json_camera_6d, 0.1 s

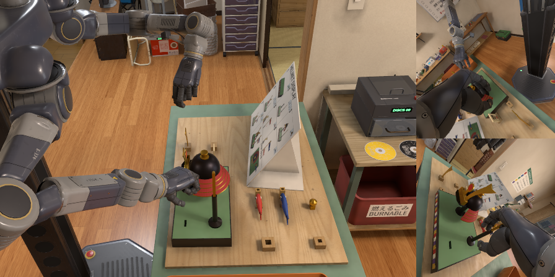R -59 157 1052, 34 65 68, 55 -73 41, 32, tips 15 23 124, 24 70 125, 6 70 125, -10 41 66, -21 39 60. L -82 -122 1221, -4 75 66, 30 -62 73, 18, tips 15 -30 124, 24 -63 125, 7 -64 126, -10 -40 66, -21 -39 60. Base. Camera 975, -3 -78 -63
{"right": {"position": [-0.059, 0.157, 1.052], "rotation": [-0.763, -0.236, 0.602, 0.551, -0.726, 0.413], "gripper": 0.032, "thumb": [0.015, 0.023, 0.124], "index": [0.024, 0.070, 0.125], "middle": [0.006, 0.070, 0.125], "ring": [-0.010, 0.041, 0.066], "little": [-0.021, 0.039, 0.060]}, "left": {"position": [-0.082, -0.122, 1.221], "rotation": [-0.955, -0.220, 0.200, 0.295, -0.618, 0.728], "gripper": 0.018, "thumb": [0.015, -0.030, 0.124], "index": [0.024, -0.063, 0.125], "middle": [0.007, -0.064, 0.126], "ring": [-0.010, -0.040, 0.066], "little": [-0.021, -0.039, 0.060]}, "base": [0.000, 0.000, 0.000]}

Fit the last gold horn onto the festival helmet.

{"right": {"position": [-0.059, 0.158, 1.052], "rotation": [-0.763, -0.235, 0.602, 0.551, -0.725, 0.413], "gripper": 0.032, "thumb": [0.015, 0.023, 0.124], "index": [0.024, 0.071, 0.125], "middle": [0.006, 0.070, 0.125], "ring": [-0.010, 0.041, 0.066], "little": [-0.021, 0.039, 0.060]}, "left": {"position": [-0.084, -0.131, 1.236], "rotation": [-0.897, -0.275, 0.345, 0.441, -0.594, 0.673], "gripper": 0.018, "thumb": [0.015, -0.030, 0.124], "index": [0.024, -0.063, 0.125], "middle": [0.007, -0.064, 0.126], "ring": [-0.010, -0.040, 0.066], "little": [-0.021, -0.039, 0.060]}, "base": [0.000, 0.000, 0.000]}
